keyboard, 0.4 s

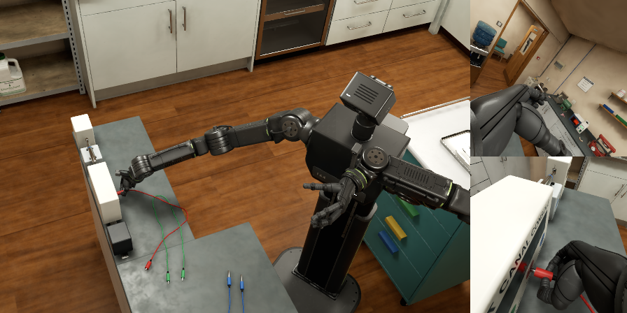R -323 1639 1249, -30 86 -41, -27 34 90, 4, tips 15 26 91, 15 46 93, 5 38 52, -9 37 46, -19 36 43. L 253 1005 763, -98 18 -11, -11 -1 99, 81, tips 13 10 103, 18 -89 104, 3 -90 105, -11 -90 102, -24 -88 86. Base. Camera 1670, 5 74 67, 100 -7 0

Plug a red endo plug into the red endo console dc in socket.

R> a2 r1 s3 x4 thumb 1 3 -3 index 1 -3 -3 little 1 -1 0 L> d1 w1
